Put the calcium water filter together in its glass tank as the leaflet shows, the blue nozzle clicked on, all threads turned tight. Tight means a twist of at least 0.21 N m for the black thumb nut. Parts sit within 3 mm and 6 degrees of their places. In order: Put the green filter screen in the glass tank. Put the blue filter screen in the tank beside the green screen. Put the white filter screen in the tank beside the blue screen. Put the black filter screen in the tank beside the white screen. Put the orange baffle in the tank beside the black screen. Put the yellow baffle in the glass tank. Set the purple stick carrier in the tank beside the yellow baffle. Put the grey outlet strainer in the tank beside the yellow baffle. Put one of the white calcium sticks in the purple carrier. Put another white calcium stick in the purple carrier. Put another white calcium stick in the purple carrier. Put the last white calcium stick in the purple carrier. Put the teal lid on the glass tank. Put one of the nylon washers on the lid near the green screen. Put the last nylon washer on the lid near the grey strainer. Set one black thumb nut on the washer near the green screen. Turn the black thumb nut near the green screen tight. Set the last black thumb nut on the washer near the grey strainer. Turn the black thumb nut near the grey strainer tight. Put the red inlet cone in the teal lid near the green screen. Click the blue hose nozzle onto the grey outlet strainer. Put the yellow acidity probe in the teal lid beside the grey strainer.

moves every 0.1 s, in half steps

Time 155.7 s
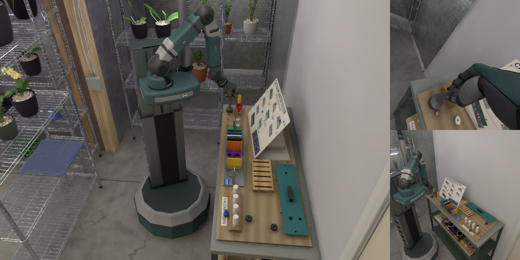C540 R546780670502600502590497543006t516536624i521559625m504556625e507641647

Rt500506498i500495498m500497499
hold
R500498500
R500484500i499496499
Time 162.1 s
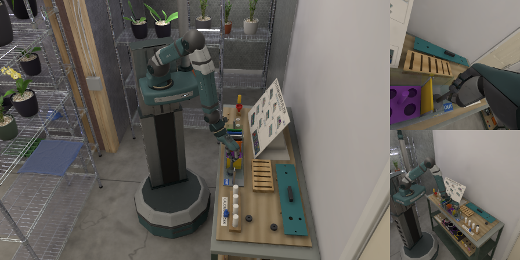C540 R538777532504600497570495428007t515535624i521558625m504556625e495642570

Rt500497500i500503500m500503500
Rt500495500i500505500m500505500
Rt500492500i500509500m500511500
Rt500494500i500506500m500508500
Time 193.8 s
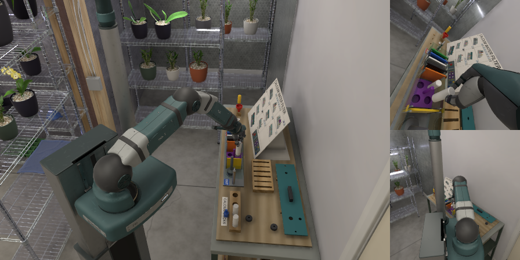C540 R549767548510599495553499585008t516531625i515565626m507544566e490656475

R498566498502500498500
R498536498
hold
hold
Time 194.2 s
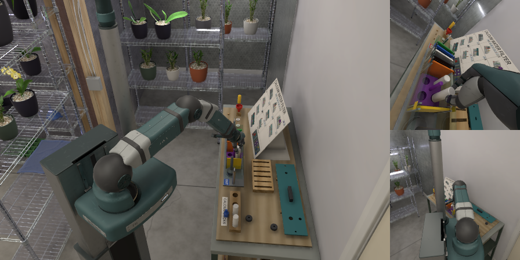C540 R548778548510599496553498585008t516531625i515565626m507544566e490664476

Rt499507498
hold
hold
hold
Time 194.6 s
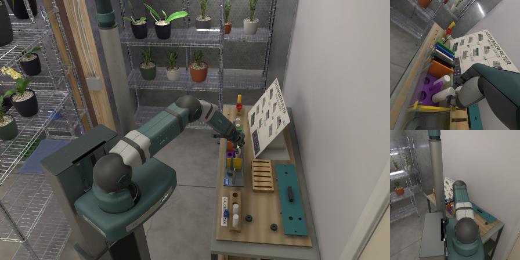C540 R548778548511599496553498585008t515531624i515565626m507544566e490664476

R500502500502500498500
R500504500506502496500
R498506500
R498506500
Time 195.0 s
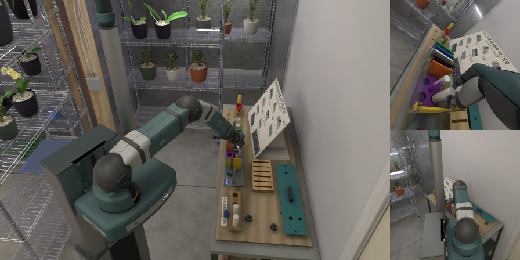C540 R548779548512599498554495584008t515531624i515565626m507544566e490664476

R500510500
R500514498
R500510498
hold
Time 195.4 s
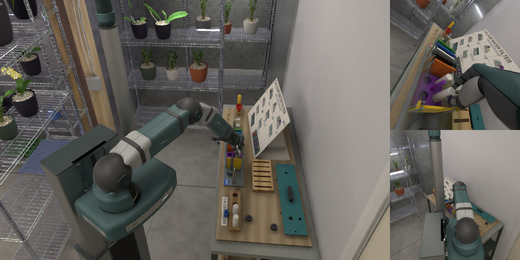C540 R548782548512599498554495584008t515531624i515565626m507544566e491666477

hold
Rt501507499
R500500500
R500508500
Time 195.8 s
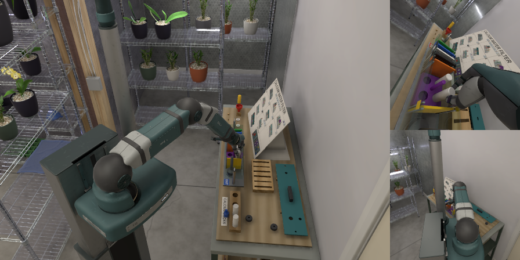C540 R548782548512599498554495584008t515531625i515565626m507544566e491666477

R500518500t501505499i500495499
Rt500502500i500498500
R498506500t500499500i500501500
R498500500500500500500t500497500i501503500
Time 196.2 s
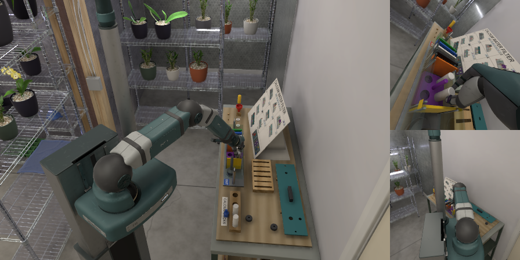C540 R548784548512599498554495584010t515530625i515566626m507544566e491668477

Rt500496500i501503500
Ri500503500
Rt500497500i500501500m500500501
Rt500498499i499499499m500500504
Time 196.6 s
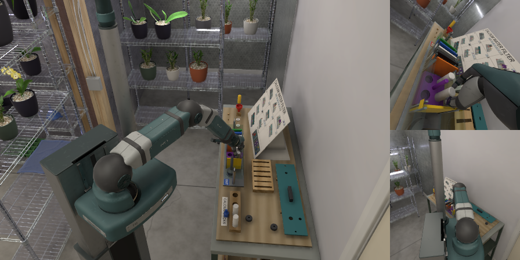C540 R548784548512599498554495584015t515526625i516569626m507544567e491669477

Rt500499499m500500506
Rm499500506
Ri500499500m499500502
Rm499500502
hold
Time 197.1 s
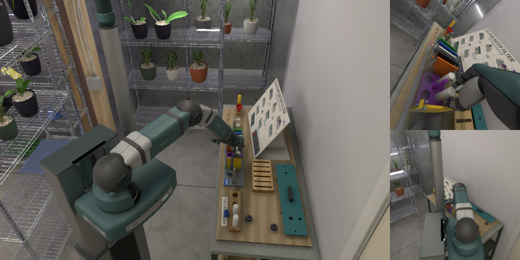C540 R548784548512599498554495584015t515526624i515568625m506543572e491669477

R500496500m500500502
R500486500
R500476500
R500470498
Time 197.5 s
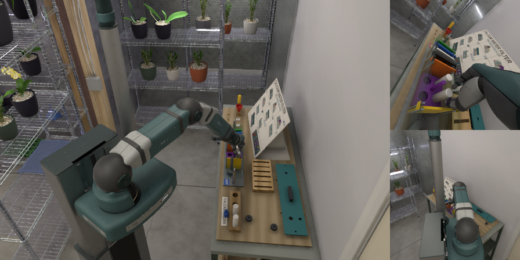C540 R548781548512599498554495584015t515526624i515568625m506543574e491666477

R500466498
R500446498
R498432492t500496500i500504500
R493438462500506502500
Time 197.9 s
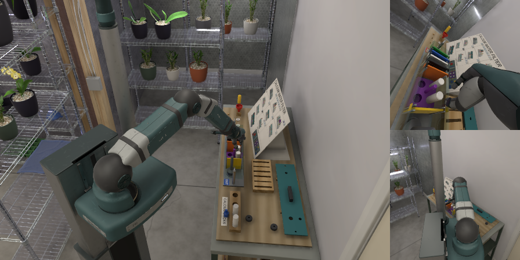C540 R548769547512599498554495584017t515524624i515569625m506543574e490657475

R490458428500510504500t500496500i500504500
R486486404502514504500
R484506394502516504500
R484518392502516504500
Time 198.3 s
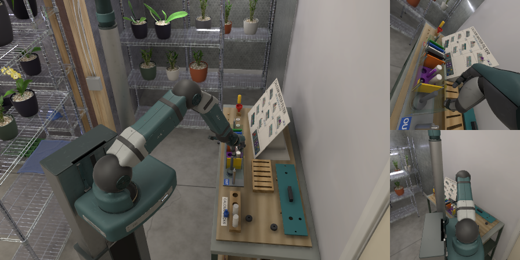C540 R545767527509600499563495578021t515521624i515572625m506543574e490643469

R484520392500516504500
R486520390500518504500
R484518390502520504500
R484518390502520504500
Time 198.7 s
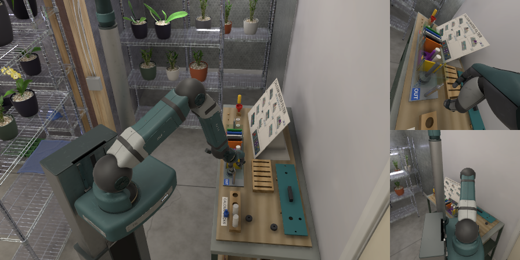C540 R541771505507600500573495569021t515521624i515572625m506543574e494638462

R484520390502520504500
R486518390502522504500
R486518390502522504500
R486518390502524504500
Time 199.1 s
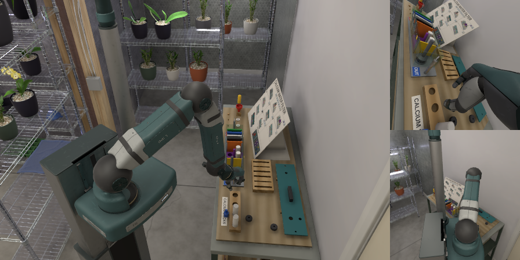C540 R538775485504600500581496558021t515521624i515572625m506543574e499637455

R486518394502524504500
R488514412502520502500
R491512434500516502500
R497506462
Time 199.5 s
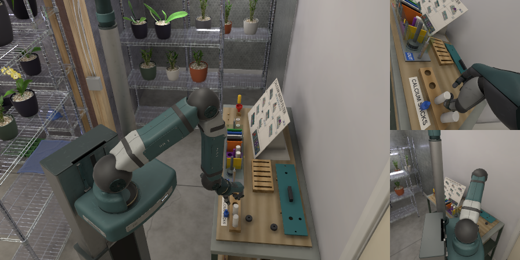C540 R535778466502600501590497544021t515521624i515572625m506543574e504638447

R500502484
hold
R500500498500500500500
hold
R500500500
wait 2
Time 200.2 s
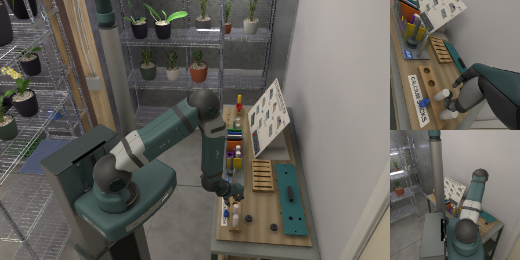C540 R535778465502600501590498544021t515521624i515572625m506543574e505638446

hold
R508510504
R516522506
R516524506
R510520504
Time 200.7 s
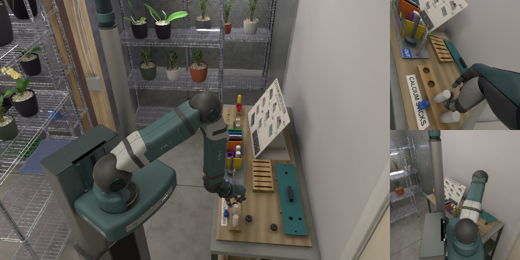C540 R538781466502600501590498544021t515521624i515572625m506543574e506642447

R504518502
R502518502
R500518500
R498516500
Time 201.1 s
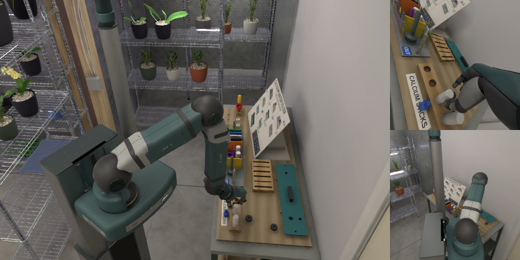C540 R538785467502600501590498544021t515521624i515572625m506543574e507646447

hold
R500502500
hold
Rt501505500i500496500
hold
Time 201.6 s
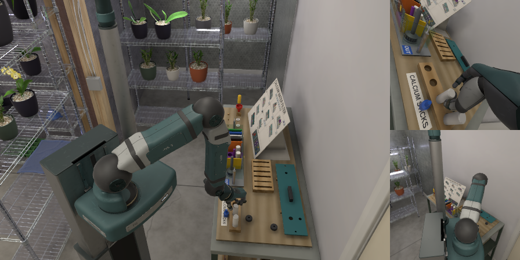C540 R538786467502600501590498544020t515522624i515572625m506543574e508647448

Rt500505500i500496500
Rt500504500i500495500
Rt500503500
Rt500503500i500495500
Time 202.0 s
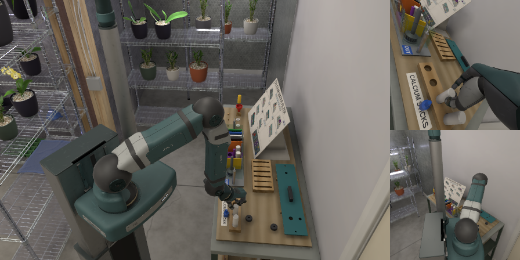C540 R538786467502600501590498544012t515528624i516566625m506543574e508647448

Rt500504500i500495500
Rt500499500i500495500
Rt500503499i500497499
Rt500505498i500496498m500500497
hold
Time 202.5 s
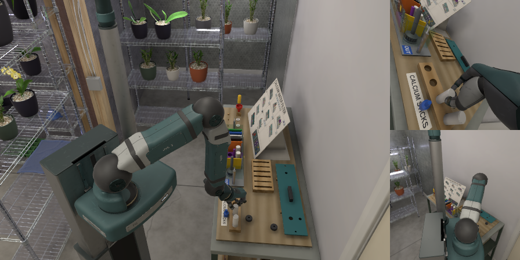C540 R538787467502600501590498544010t515528624i515564625m506544573e508647448

Rt500507499i500495499m500500497
Rm500500497
Ri501494499m500500497
Rm500500497
R500490498
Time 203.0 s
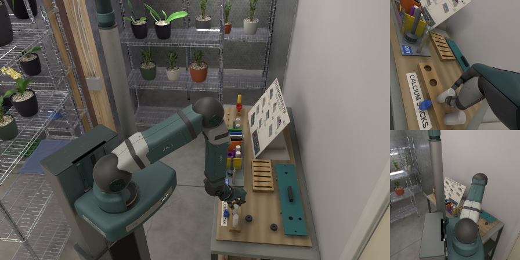C540 R538786467502600501590497544009t515529624i515564626m506544569e508647448

R500472498m500500497
R500462500
R498462500
R500462500
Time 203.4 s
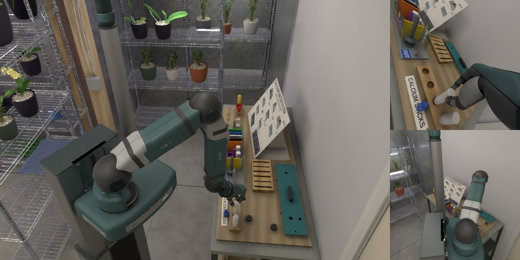C540 R538781467502600501590497544010t515529624i515564626m506544566e506640446

R500456500
R500436500
R498412500
R500400512500498500500
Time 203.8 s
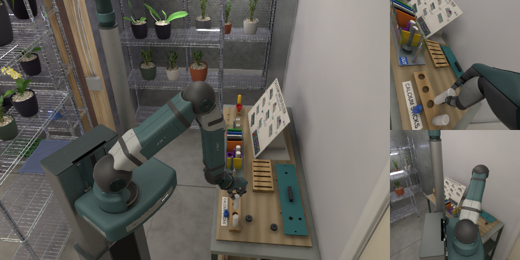C540 R538770467502600501590497544009t515529624i515564626m506544566e500628443

R501402534500492500500
R501428564500486500500
R500462592500482500500
R502488610500480500500
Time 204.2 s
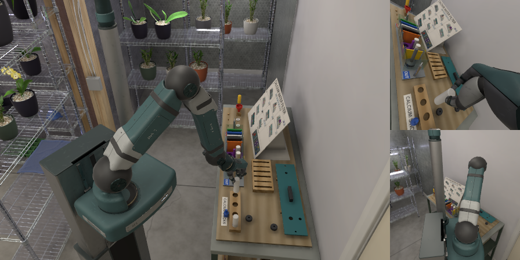C540 R538752478503600501585497552009t515529624i515564626m506544566e489617444

R501498616500478502500
R501498616500480500500
R497496614500482500500
R497496614502482500500
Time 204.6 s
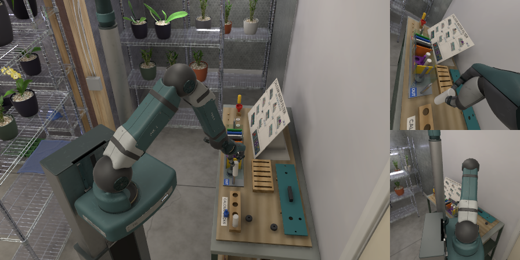C540 R539752499502600501578498562009t515529624i515564626m506544566e487621454

R499498616502482500500
R499498616502484500500
R499498616502486500500
R497496614502486500500
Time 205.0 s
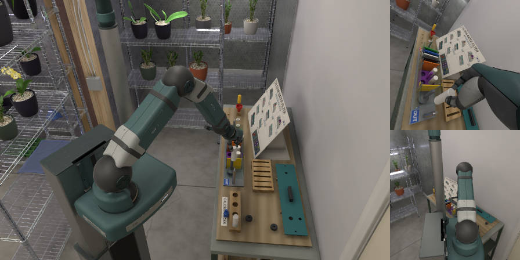C540 R539751526501600501569498572009t515529624i515564626m506544566e485628464

R499496614500486500500
R499498614500486500500
R500502612502488500500
R500520600502490498500
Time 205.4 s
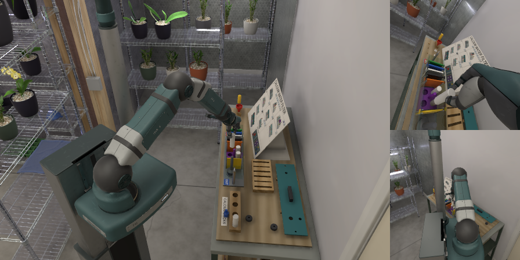C540 R539751549501600501562499578009t515529624i515564626m506544566e484639473

R498552578502492498500
R499584550
R500604522
R500600504
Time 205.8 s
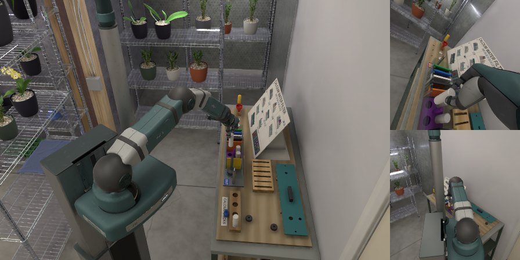C540 R539763561501600501559498581009t515529624i515564626m506544566e485658480

R500582496
R500550498
R500522498500500500500
hold
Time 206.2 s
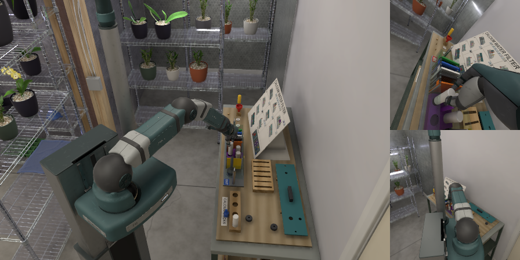C540 R539778561501600502559498581009t515529624i515564626m506544566e486668481

hold
hold
hold
hold
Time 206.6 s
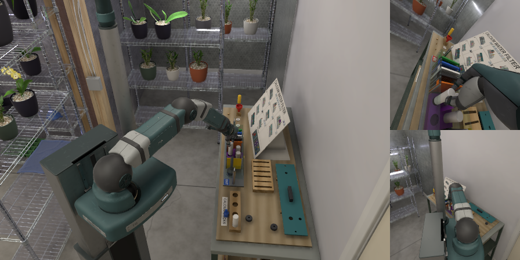C540 R540778561501600502559498581009t515529624i515564626m506544566e486668481

hold
R498502498t502506499
R496506498502502500500
R496508498
R498506500
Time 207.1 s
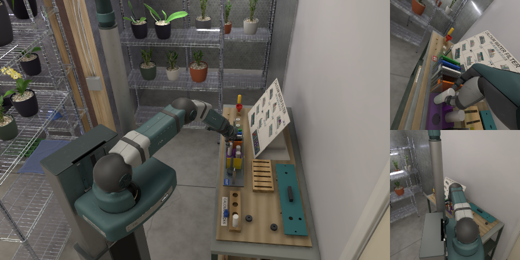C540 R539779561501600502559497580009t516529625i515564626m506544566e486669481

R500510500
R500512500
R500510498
hold
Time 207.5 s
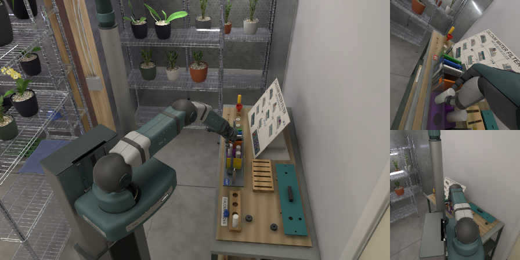C540 R539781561501600502560497580009t516529625i515564626m506544566e486671481

hold
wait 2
Rt500506499
R498498502
hold
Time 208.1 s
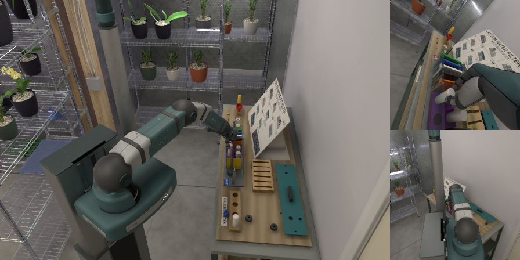C540 R539781561501600503559497580009t516529625i515564626m506544566e486671481

hold
hold
R500504498
R500510498t500504499i501496499
Rt500501500i500499500
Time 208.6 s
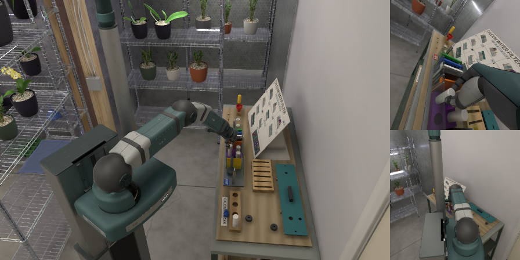C540 R539782561501600502559497580010t516529625i515564626m506544566e486672481

Rt500499500i500501500
R500500500t500497500i500503500
Rt500496500i500503500
Rt500497500m500500501
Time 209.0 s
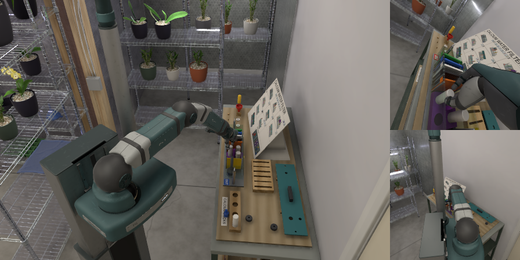C540 R539783561501600503559497580012t516527625i516566626m506544566e486672481

Rt500499500m500500502
hold
Rm500500502
Rm500500502
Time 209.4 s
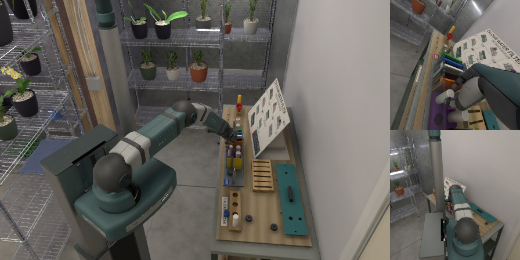C540 R539783561501600503559497580015t516525625i515568626m506544568e486672481

Rm500500502
Rm500500502
Rm500500502
R500496500m500500502
R500486500m500500502
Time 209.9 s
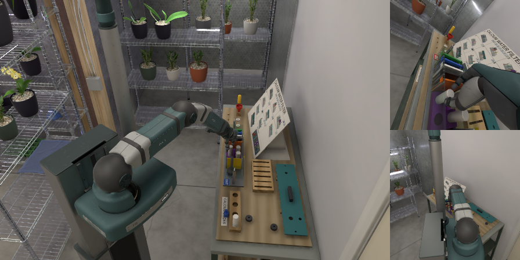C540 R539782561501600502559497580015t516525625i515568626m506543571e486672481

R500476500m500500502
R500470500m500500502
R500466498m500500502
R500448498m500500502
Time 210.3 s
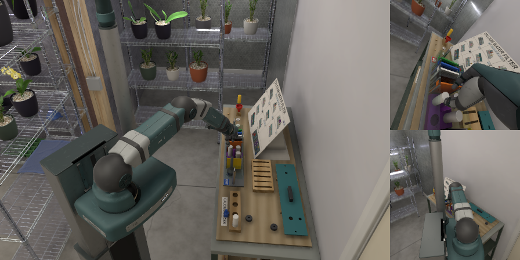C540 R539776561501600503560497580015t516525625i516568626m506543573e486667481

R500432492t500496500i500504500
R499436464498500498500
R498454430496500496500
R498482406496500494500
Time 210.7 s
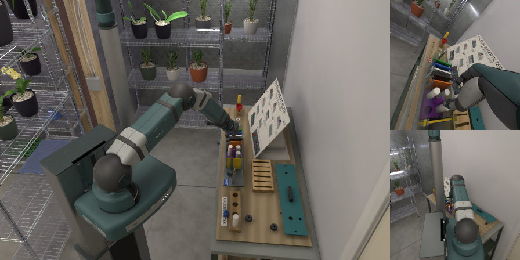C540 R539764551503600502559497580020t515522625i516572626m506543574e485652477

R498504396496500494500
R498516392494500494500
R500516392494502494500
R500516390494502494500
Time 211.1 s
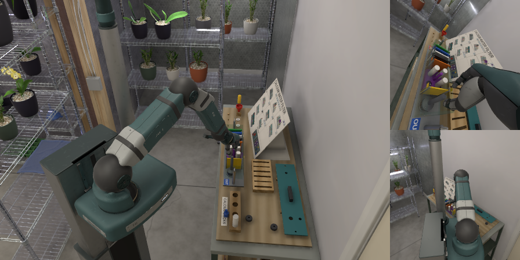C540 R539767529508600498560496580021t515522625i516572626m506543574e488642471

R500516390494504494500
R500518392494504494500
R500518392494504494500
R500516390494506494500
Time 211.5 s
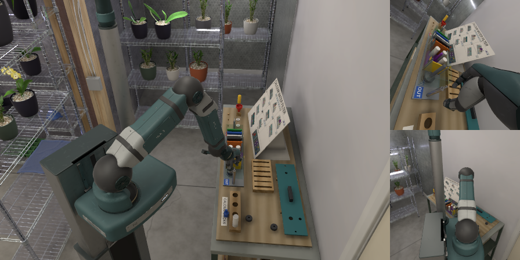C540 R539771507513599494562496578021t515521625i516572626m506543574e492638464

R502516390494506494500
R502516390494506494500
R500516390494508494500
R500516390494510494500
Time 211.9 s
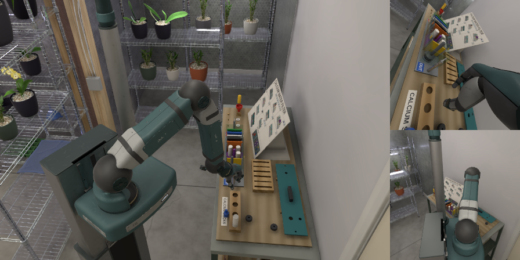C540 R539774484518598490566496575021t515521625i516572626m506543574e498636456

R502518390492510494500
R502518390492510494500
R502516394492512496500
R500512410494510496500
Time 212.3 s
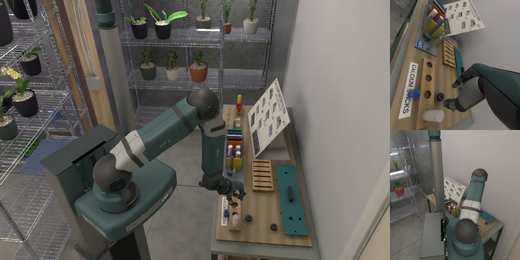C540 R539777462520597484572497569021t515521625i516572626m506543574e504638447

R501508434494508498500
R501506462
hold
hold
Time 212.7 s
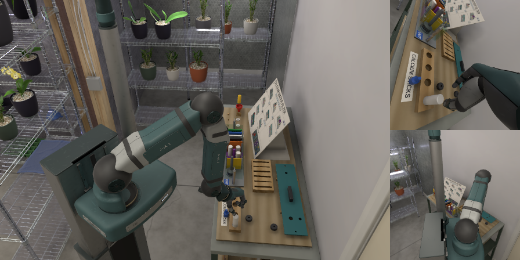C540 R539778456520596481574498568021t515521625i516572626m506543574e507639442

hold
hold
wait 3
R494510494500502498500
R488520488
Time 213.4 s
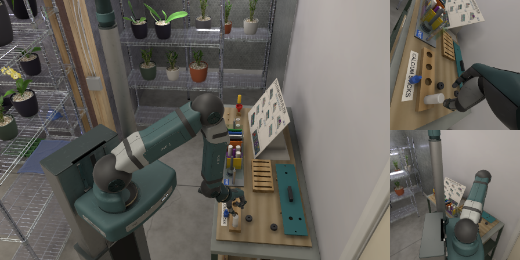C540 R538780455521596481574497567021t515521625i516572626m506543574e507640442

R488524486500502500500
R492520490
R496518496
R498518498
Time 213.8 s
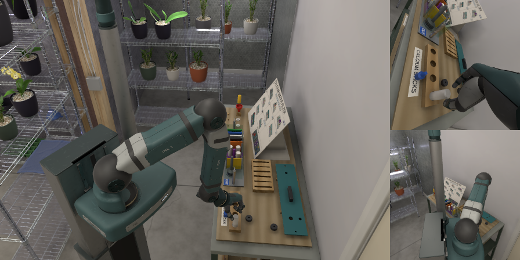C540 R537783453521596481574497567021t515521625i516572626m506543574e509644442

R498518500
R500516500
hold
hold
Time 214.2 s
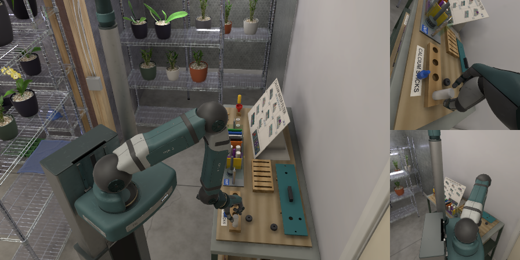C540 R537786453521596481574497567021t515521625i516572626m506543574e510648443

hold
Rt500508499i500493499
hold
hold
Rt500504500i500496500
